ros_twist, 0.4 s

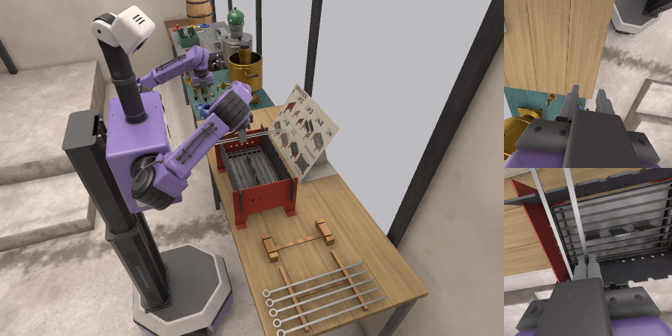R 411 114 219, 0 0 -100, -2 -100 0, 6. L 324 473 232, 0 0 -100, -100 1 0, 35. Base. Camera 163 -889 991, 20 71 -67, 95 -30 -3

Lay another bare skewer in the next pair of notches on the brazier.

right_twist: {linear: {x: 0.000, y: 0.002, z: -0.046}, angular: {x: 0.00, y: 0.00, z: 0.00}}
right_gripper: {position: 0.000}
left_twist: {linear: {x: 0.000, y: 0.000, z: 0.000}, angular: {x: 0.00, y: 0.00, z: 0.00}}
left_gripper: {position: 0.035}
cmd_vel: {linear: {x: 0.000, y: 0.000}, angular: {z: 0.000}}
